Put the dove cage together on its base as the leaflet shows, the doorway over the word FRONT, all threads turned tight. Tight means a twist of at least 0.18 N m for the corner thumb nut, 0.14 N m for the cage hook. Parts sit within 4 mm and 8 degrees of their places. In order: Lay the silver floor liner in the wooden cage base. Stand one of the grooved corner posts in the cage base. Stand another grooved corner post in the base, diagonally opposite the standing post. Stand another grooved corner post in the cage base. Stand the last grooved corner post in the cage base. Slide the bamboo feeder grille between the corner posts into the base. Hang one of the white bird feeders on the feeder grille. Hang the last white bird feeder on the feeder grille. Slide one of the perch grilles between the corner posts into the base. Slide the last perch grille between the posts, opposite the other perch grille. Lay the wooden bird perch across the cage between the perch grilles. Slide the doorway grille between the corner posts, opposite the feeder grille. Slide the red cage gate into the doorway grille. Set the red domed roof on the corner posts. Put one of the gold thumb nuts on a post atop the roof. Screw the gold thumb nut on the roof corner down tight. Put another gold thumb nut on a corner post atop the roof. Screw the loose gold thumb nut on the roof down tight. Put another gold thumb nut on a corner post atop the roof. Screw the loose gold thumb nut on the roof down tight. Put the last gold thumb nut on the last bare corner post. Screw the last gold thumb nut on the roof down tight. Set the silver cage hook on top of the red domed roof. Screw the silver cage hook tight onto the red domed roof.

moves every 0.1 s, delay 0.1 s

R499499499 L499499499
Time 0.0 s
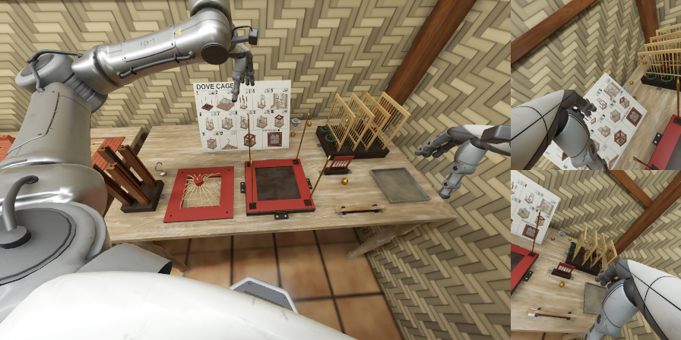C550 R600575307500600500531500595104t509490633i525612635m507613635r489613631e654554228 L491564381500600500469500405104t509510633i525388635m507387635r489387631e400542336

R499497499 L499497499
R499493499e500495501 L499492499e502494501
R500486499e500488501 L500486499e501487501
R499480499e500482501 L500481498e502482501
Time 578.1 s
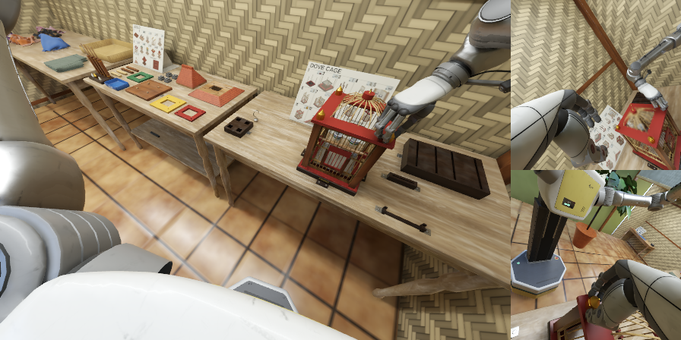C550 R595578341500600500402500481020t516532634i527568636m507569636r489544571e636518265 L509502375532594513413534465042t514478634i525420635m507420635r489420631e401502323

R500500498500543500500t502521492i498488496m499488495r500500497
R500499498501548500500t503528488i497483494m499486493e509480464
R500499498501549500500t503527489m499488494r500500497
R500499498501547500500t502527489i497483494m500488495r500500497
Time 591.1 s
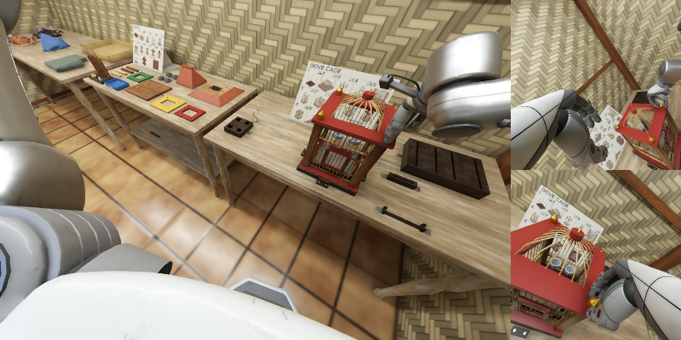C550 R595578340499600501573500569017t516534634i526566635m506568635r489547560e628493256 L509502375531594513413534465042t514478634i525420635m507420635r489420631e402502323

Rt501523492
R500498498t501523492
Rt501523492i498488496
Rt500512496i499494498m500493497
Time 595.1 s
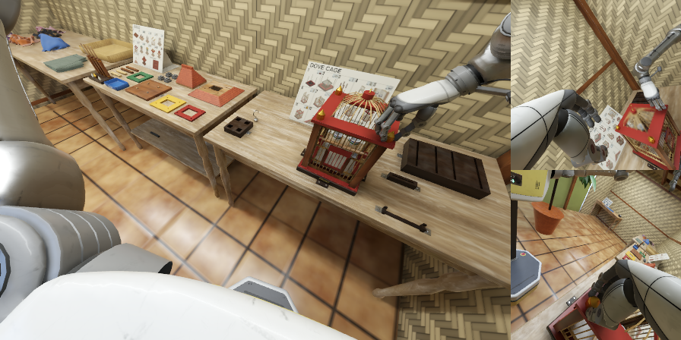C550 R595578341501600500405501532016t516535634i526567636m506566635r489543568e639513254 L509502375531594513413534465042t514478634i525420635m507420635r489420631e401502323

R500499498501546500500t503529488i498483494m500486494r500500497e497472473
R500499498501542500500t503530488r500500497
R499499498501537500500t503529488r500501497
R499499497501534500500t503528489r500501497e493484493
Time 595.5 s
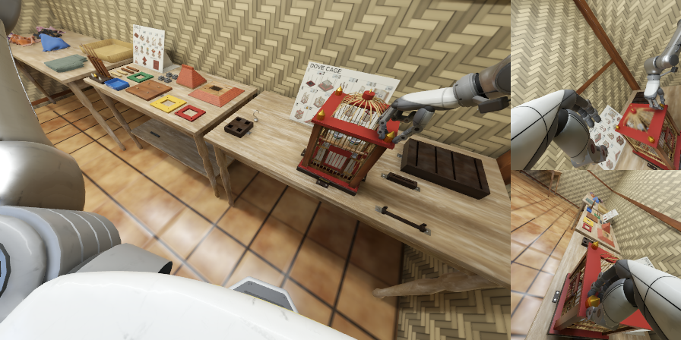C550 R596578341501600499445501583016t516535634i527567635m506566635r489543564e639502242 L509502375531594513413534465042t514478634i525420635m507420635r489420631e402502324

R498499497501534500500t503528489i496485495m499487494e500498497
R498499497501536500500t502527489r500501498
R498499497501541500500t502526490m500488494
R498499498500546500500t502525490r500501499
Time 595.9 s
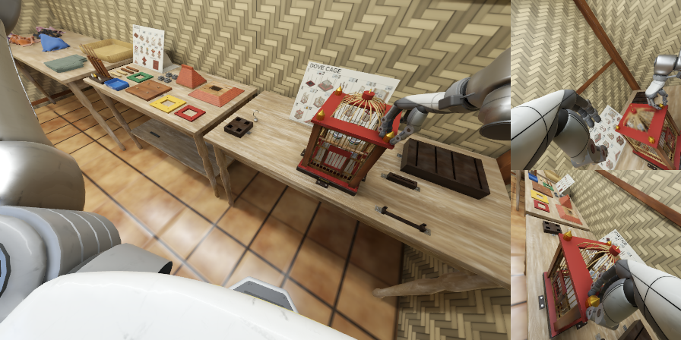C550 R595578340500600500494500600016t516535634i527567636m506566635r489545561e638498240 L509502375531594513413534465042t514478634i525420635m507420635r489420631e401502324

R497499499500548499500t502525490r500502499e482490531
R497499499500549499500t502525490
R498499499500543499500t502526490m499486494e472484537
R499498499500535499500t502526490m499483493
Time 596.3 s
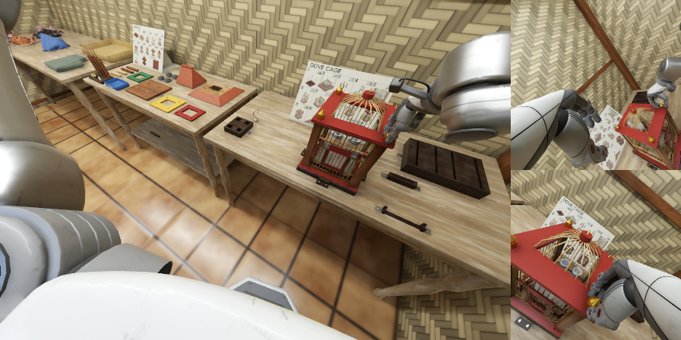C550 R595578340499600500560500580015t516535634i527565635m507569635r489547560e632495250 L509502375531594513413534465042t514478634i525420635m507420635r489420631e402502323

R500498498500521499500t502527490
R500499498499508499500t502527490
Rt502526490
R501498497t502526490
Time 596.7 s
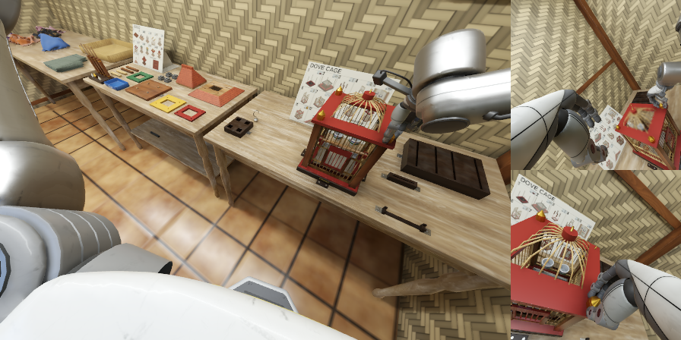C550 R595578340500600500578500563015t516536634i527565635m507569636r489547560e626492258 L509502375531594513413534465042t514478634i525420635m507420635r489420631e401502323

R500499498500500500500t502525490
Rt502525490
Rt502525490
Rt502525490
Rt502523491i497488495m499484493
Rt501511497i498495498m499493497
Rt500499500i500501500m500499500
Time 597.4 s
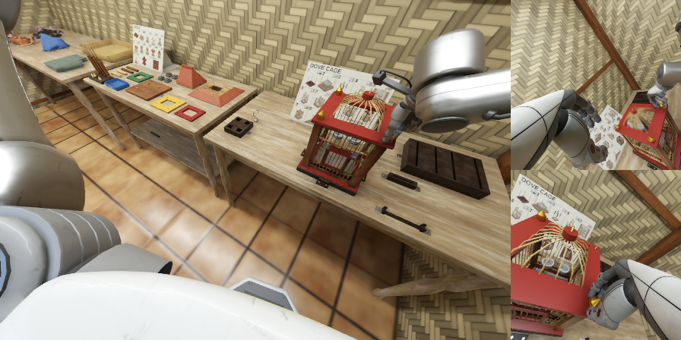C550 R595578341500600500578500563015t516536634i527565635m507569636r489547560e625492258 L509502375531594513413534465042t514478634i525420635m507420635r489420631e401502323

Rm500501500
Rt500499500
Ri499500500m500501500
Rt500498500i500501500m500501500
Rt499494500i499506500m500505500r500499502
Rt499493500i499509499m500507499r500498505
